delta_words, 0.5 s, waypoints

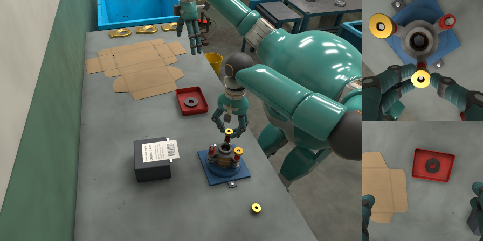R 16 444 874, 0 100 0, 41 0 -91, 126, tips 0 -75 146, 12 74 147, -12 74 147. L 143 592 561, 0 100 -1, -92 0 40, 16, tips 0 17 145, 12 -16 146, -12 -17 146. Base. Camera 715, -1 70 72, 100 1 0

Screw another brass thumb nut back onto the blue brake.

R right 0 tipaway 0 L right 2 away 1 cw 68 close 14t500479490i500517493m500518493 B500500500
